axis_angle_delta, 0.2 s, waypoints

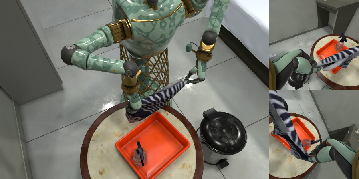R 344 -245 813, -34 -26 -91, 93 8 -37, 0, tips 13 35 105, 18 44 106, 3 40 106. L 334 28 818, -31 -48 -82, -92 -6 38, 0, tips 15 -35 105, 17 -45 106, 4 -37 105. Camera 768 -386 1607, -52 20 -83, 42 91 -4

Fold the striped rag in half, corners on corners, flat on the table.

right position: -0.1 0.1 1.0; rotation: -0.30 -0.90 0.32 1.6; gripper: 0.1; thumb: 0.2 1.3 -0.5; index: -0.1 -0.8 -0.3; middle: 0.1 -0.5 -0.2
left position: -0.1 -0.2 -0.3; rotation: 0.63 0.78 0.00 0.6; thumb: -0.2 -1.3 -0.5; index: 0.0 1.2 -0.5; middle: -0.1 0.2 -0.1
